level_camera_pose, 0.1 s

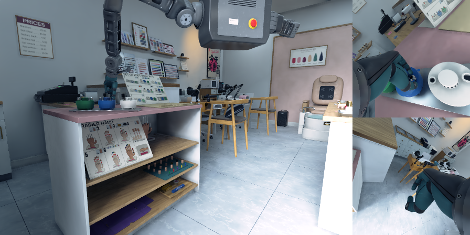R 476 -344 1613, 0 100 1, -24 -1 97, 11, tips 17 29 107, 17 65 108, 7 44 74, -10 40 66. L -378 38 1080, -2 100 0, 55 1 -83, 15, tips 15 -25 124, 15 -68 125, 6 -42 73, -10 -40 66. Base. Camera 916, 0 15 99, 100 0 0
R619414653500600501476499597011t500500500i500500500m500500500r500500500 L406510520498600500555501417015t500500500i500500500m500500500r500500500 B500500500

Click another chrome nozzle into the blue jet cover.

Rt500499500r500500499 L405510520498600500555501417014t500497500i500502500m500499502r500500501
